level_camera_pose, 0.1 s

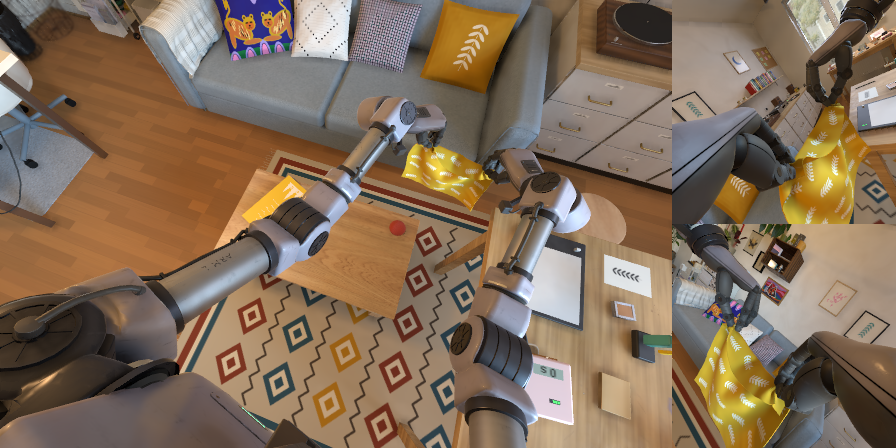R 398 620 390, -8 91 40, -7 -41 91, 0, tips 15 45 121, 21 54 124, 5 56 125, -11 51 122, -29 52 110. L 266 622 480, 40 91 7, -87 40 -28, 0, tips 14 -36 125, 21 -50 125, 5 -48 126, -11 -47 122, -28 -48 109. Base. Camera 1699, 0 93 36, 100 0 0
R600655348492591540493459591000t500500500i500500500m500500500r500500500l500500500 L567655370540591507413540472000t500500500i500500500m500500500r500500500l500500500 B500500500

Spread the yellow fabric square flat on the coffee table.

R599655348492591540493459591000t501507497i500495498m500498499r500501500 L566655370t503480493i499512495m500506497r500499500 B486556485
